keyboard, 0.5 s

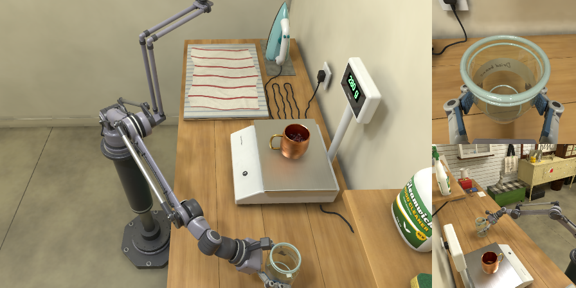R 190 888 329, 86 50 -9, -10 0 -100, 86. Camera 952, 0 75 66, 100 0 0

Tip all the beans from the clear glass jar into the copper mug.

> f1 z18
